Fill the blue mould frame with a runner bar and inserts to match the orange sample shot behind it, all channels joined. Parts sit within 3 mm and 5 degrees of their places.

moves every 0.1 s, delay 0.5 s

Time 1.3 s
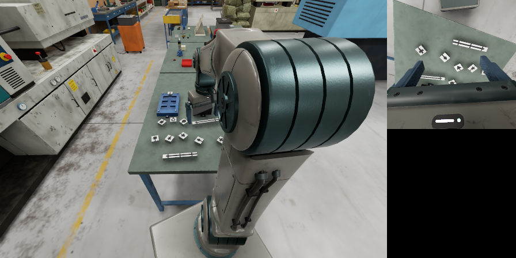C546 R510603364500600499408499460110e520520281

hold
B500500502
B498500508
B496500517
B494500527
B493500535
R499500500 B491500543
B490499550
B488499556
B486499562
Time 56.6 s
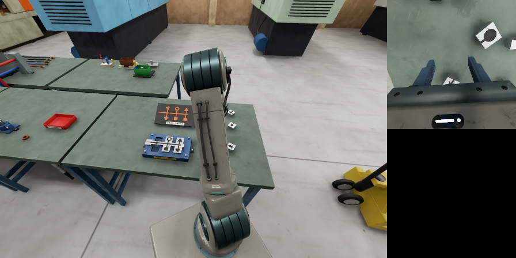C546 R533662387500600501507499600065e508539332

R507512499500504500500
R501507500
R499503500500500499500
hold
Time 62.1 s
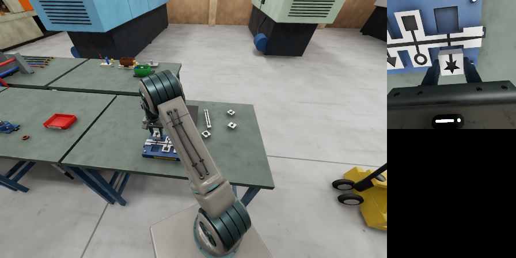C546 R447666397499600500401499513044e480553336

R500508500
hold
R500500500
hold
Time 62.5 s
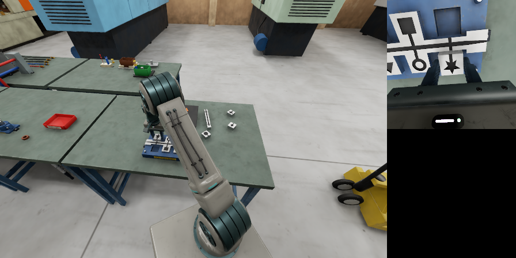C546 R447671397499600500401499513044e479555338

hold
R500500500500500500510
hold
hold
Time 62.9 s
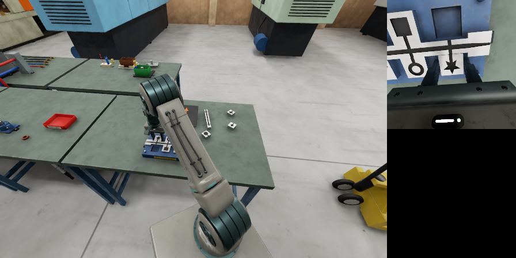C546 R447675397499600500401499513044e478557339

hold
R501494499
R501483499
R505469502501500500500
R512458506501502499500
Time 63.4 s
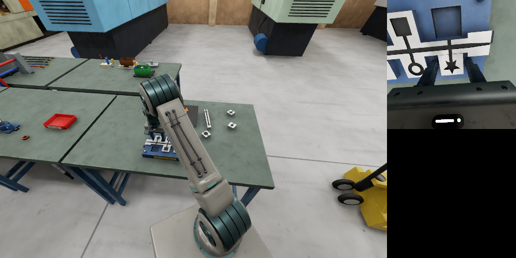C546 R447675397499600500401499513054e478557339

R525459514502504499503
R540470522503507499500
R552483528503509499500
R557491530503509499500
R558495531504509499504
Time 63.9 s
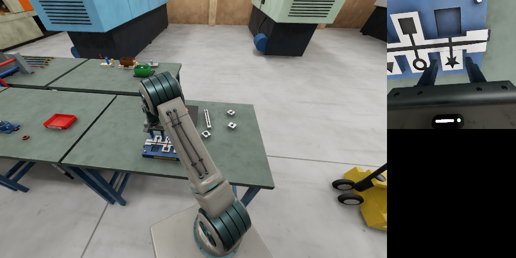C546 R448668397499600500401499513054e480553337

R557496531504509499500
R558497531504510498500
R558498531504510498500
R558499531504510498503
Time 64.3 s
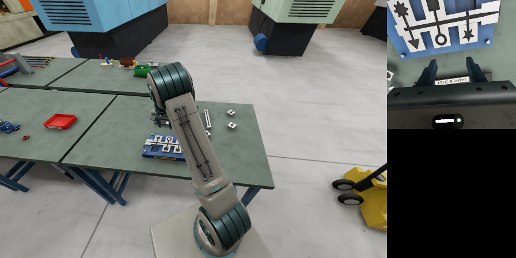C546 R463655405500600504402500522057e488547335

R558498531504509498500
R558499530504509498500
R558500530504510498500
R558501530504510498500
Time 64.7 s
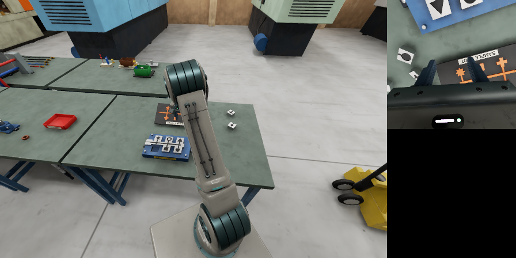C546 R490653420504599510407500537061e498548341

R558501531504509497500
R558502531504509497503
R558502530504510497500
R558503530504510497500
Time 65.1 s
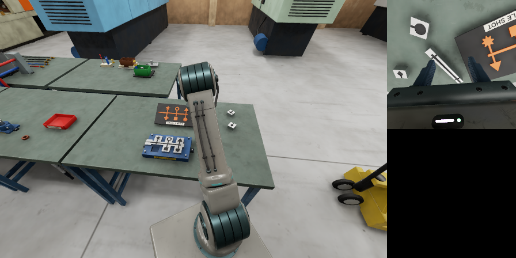C546 R512652431507599514412500548064e505551346

R558504530503509497500
R555508529503509497500
R551515526503508497500
R540523520503506498500
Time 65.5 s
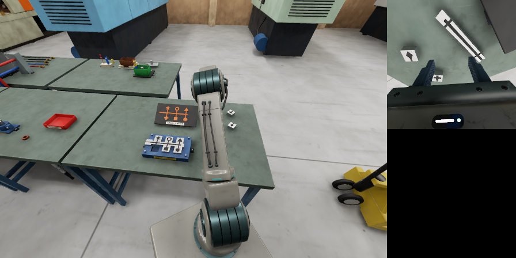C546 R536653444513598517420500560067e514560355

R525529513502504499500
R512527507501502499500
R504520503501501499500
R501512501
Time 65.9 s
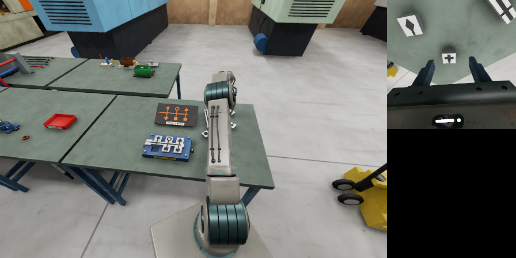C546 R561655457520596519429500571067e526576364

hold
hold
hold
hold
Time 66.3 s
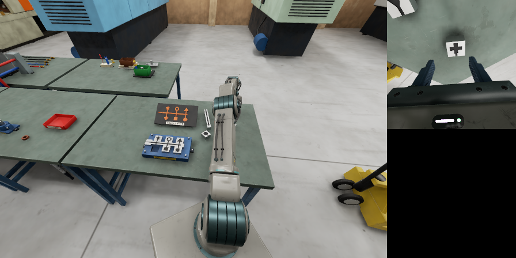C546 R573667463523595520434500575067e534593369

R498506505
R496513508500499500500
R497520508
R498520505500499500500
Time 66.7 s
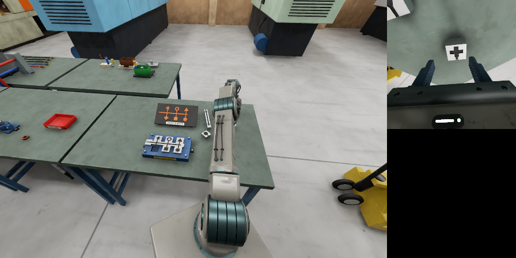C546 R573669463523595520434500575067e534594369

R499516502
R500511501
hold
R500502499
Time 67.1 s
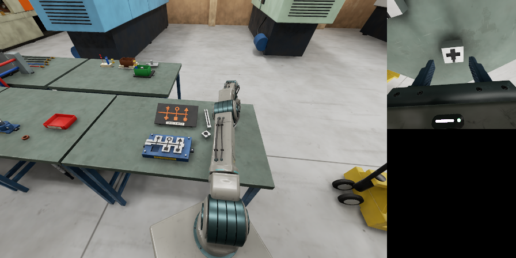C546 R572673465523595520434500575067e534598370

R500500500
R500500500500500500467
hold
hold
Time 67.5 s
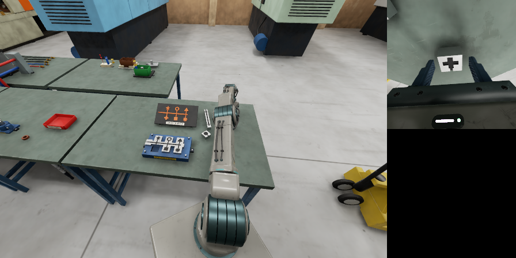C546 R572679466523595521433500575067e536605371

hold
hold
hold
R499488499
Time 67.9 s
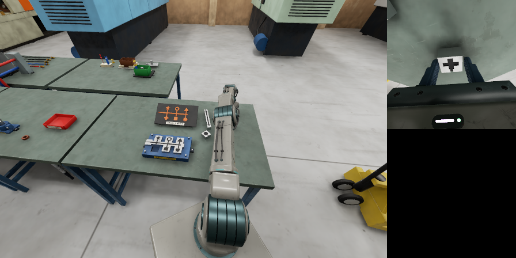C546 R572679466523595521433500575043e536605371

R499474499
R495456497501499500500
R489447492500498500500
R477446485500496500500
R467454478500495500500
R457467472500493499500
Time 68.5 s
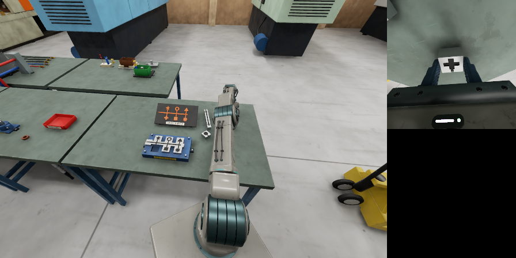C546 R572678466523595520433500575044e535604371

R451478467500492499500
R446487464500492500500
R445492462499492500500
R445495462499491500500
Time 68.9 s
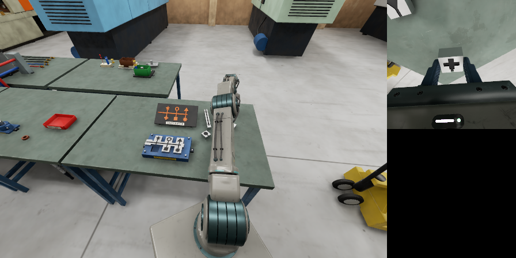C546 R565657462522595522430500572044e527578365

R445496462500491500500
R445497462500492500500
R444497462499492500500
R444498463499491500500
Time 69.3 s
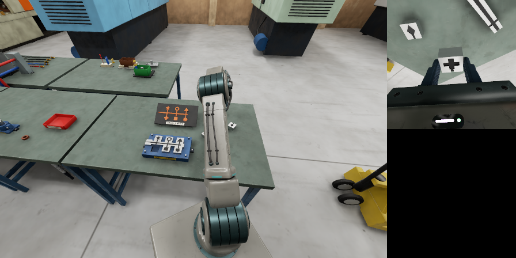C546 R547649450520595524424500564044e516561356

R445498463500491500500
R445499462500491500500
R444500462500491501500
R444501463500491500500
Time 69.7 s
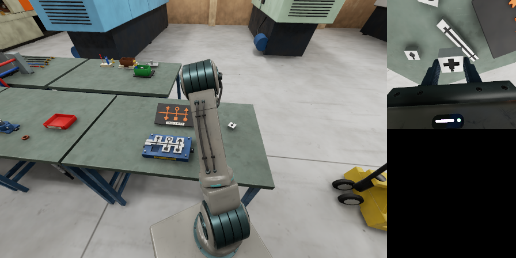C546 R524647434517595527416500554044e504548342

R445501462500492500500
R444502462500491500500
R444503462499491500500
R445504463500491500500
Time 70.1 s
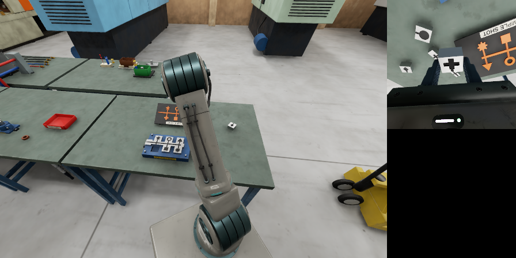C546 R497647416513595529409500541044e493539327

R445505463500492500500
R448509464500492500500
R454515468500493500500
R468524478500494501500
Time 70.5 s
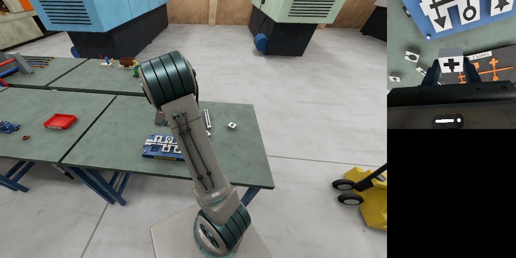C546 R477648402510595530405500531044e487536319

R482530487
R494526495
R499517499
R500507500
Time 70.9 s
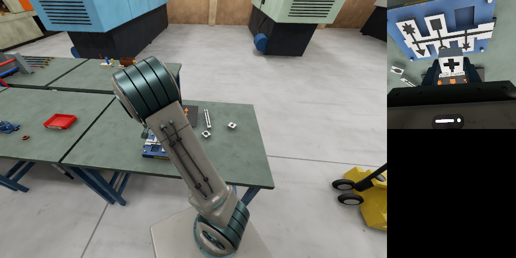C546 R452652385506595531402501517044e476537309

hold
hold
hold
R502500499500499499500
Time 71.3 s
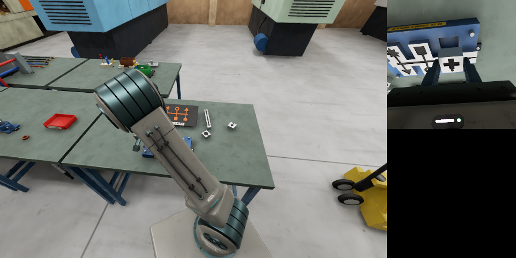C546 R445662380504595531401500514044e471541310

R504502498
R503504498
R502505500
R501508500
R501511500
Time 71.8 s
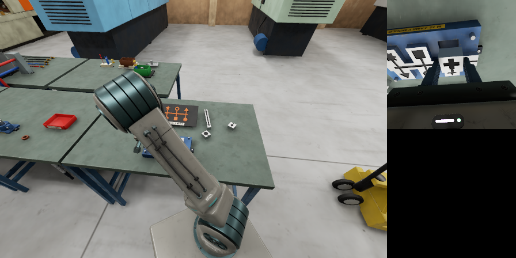C546 R445664380504595531401500514044e470543311

R500511500
R500511500
R500509500
R500507500
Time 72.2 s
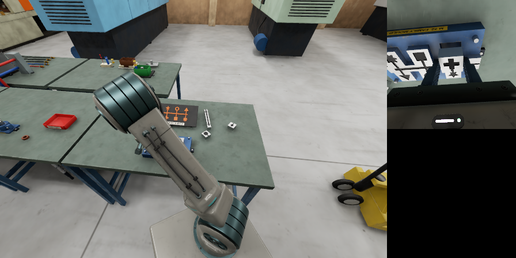C546 R446668380505595531401501513044e468544312

R500504500
hold
hold
R500500499500500500510
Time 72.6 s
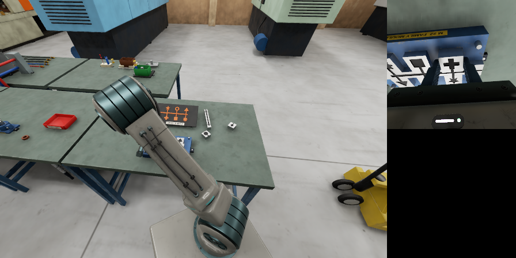C546 R446672380505595531401501513044e466546313

hold
hold
R501500500
R501495500
R501485500
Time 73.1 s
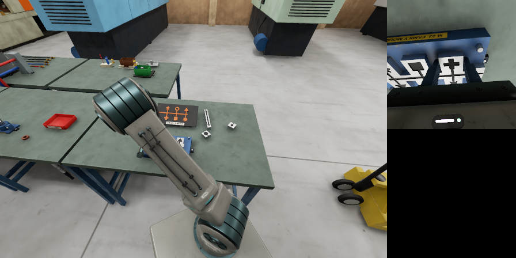C546 R446674380505595531401501513044e465548314

R502472501499500500505
R506461502497500500500
R512455505494500501517
R519456508490500501500
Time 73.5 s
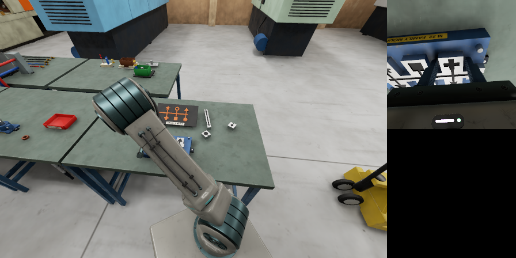C546 R446674380505595531401501513054e465548314

R525459510488500502518
R527462511487500502500
R525465509488500502512
R521470508489500501500
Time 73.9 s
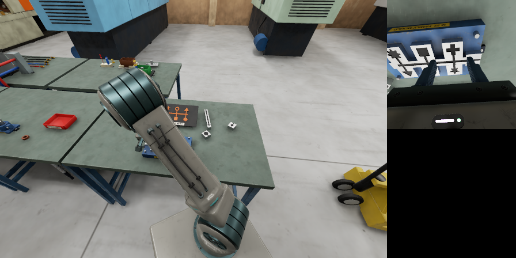C546 R447661380505596528401501513073e472541311

R515477506491500501504
R510484504494500501500
R506491502
R503497501499500500500
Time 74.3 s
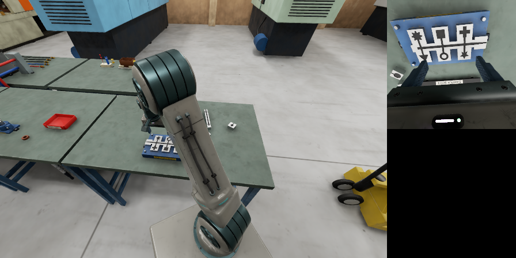C546 R458642385501600510401500512106e490533315

hold
R500501500
hold
hold
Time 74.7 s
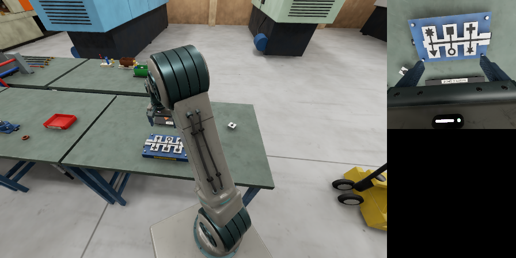C546 R463635386500600501401500512110e494533316

hold
hold
hold
hold
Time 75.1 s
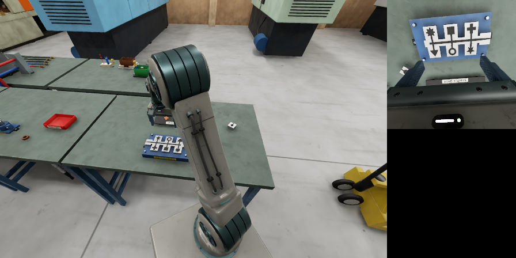C546 R463634386500600500401500512110e494533316

hold
hold
hold
hold
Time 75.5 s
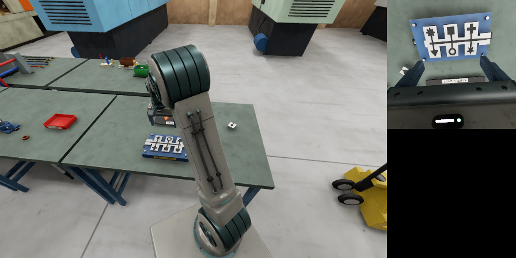C546 R463634386500600500401500512110e494533316

hold
hold
hold
hold
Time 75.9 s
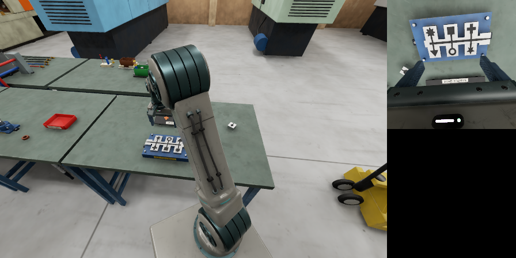C546 R463634386500600500401500512110e494533316

done
